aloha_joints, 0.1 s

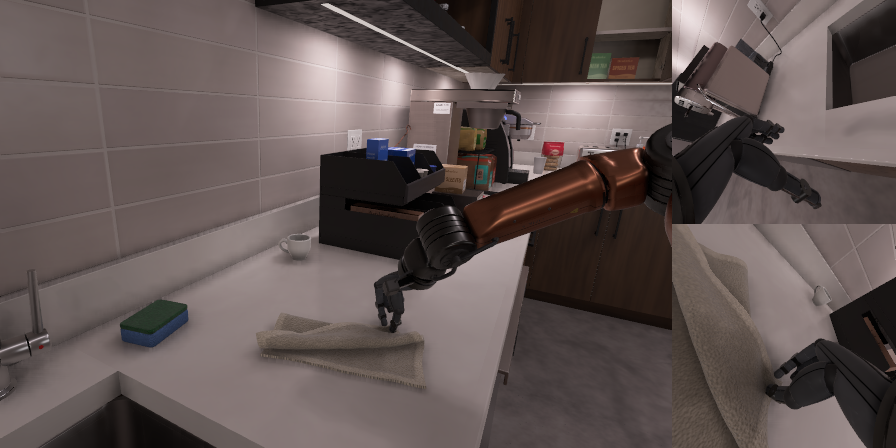R joints -34 -43 -81 121 75 -51 -101, 145 -626 14, -1 1 -100, 20 -98 -1, 5, tips 12 25 104, 13 49 106, 5 36 62, -8 34 55. L joints -12 27 12 102 117 -39 -118, 536 52 121, 0 0 -100, -100 0 0, 81, tips 13 10 103, 18 -89 104, 3 -89 105, -11 -90 102. Torso joints 25. Camera 417 -61 372, -28 -92 -28, -96 28 3
[-0.216, 0.467, 0.212, 1.775, 2.034, -0.674, -2.053, 1.00, 0.013, 0.010, 0.103, 0.018, -0.089, 0.104, 0.003, -0.089, 0.105, -0.011, -0.090, 0.102, -0.586, -0.756, -1.421, 2.112, 1.313, -0.884, -1.765, 0.06, 0.012, 0.025, 0.104, 0.013, 0.049, 0.106, 0.005, 0.036, 0.062, -0.008, 0.034, 0.055, 0.025]

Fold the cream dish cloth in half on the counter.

[-0.216, 0.468, 0.212, 1.774, 2.035, -0.675, -2.054, 1.00, 0.013, 0.010, 0.103, 0.018, -0.089, 0.104, 0.003, -0.089, 0.105, -0.011, -0.090, 0.102, -0.583, -0.758, -1.424, 2.118, 1.304, -0.882, -1.757, 0.05, 0.013, 0.023, 0.104, 0.014, 0.043, 0.106, 0.005, 0.036, 0.062, -0.009, 0.034, 0.056, 0.025]
